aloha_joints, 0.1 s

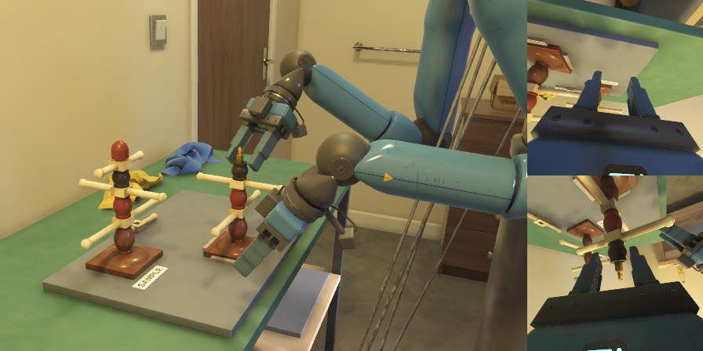R joints -24 -6 128 31 -88 -38, 397 48 202, 24 66 -71, -94 33 -1, 46. L joints 8 -43 137 6 -59 -10, 311 230 102, 59 0 -81, 0 100 0, 42. Torso joints 721. Base. Camera 66 898 480, 31 -90 -32, -94 -34 4
[0.143, -0.746, 2.399, 0.098, -1.034, -0.170, 0.45, -0.411, -0.102, 2.240, 0.539, -1.542, -0.667, 0.48, 0.721, 0.000, 0.000, 0.000]

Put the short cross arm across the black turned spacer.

[0.143, -0.743, 2.398, 0.098, -1.036, -0.169, 0.45, -0.316, -0.069, 2.233, 0.605, -1.619, -0.738, 0.48, 0.721, 0.000, 0.000, 0.000]
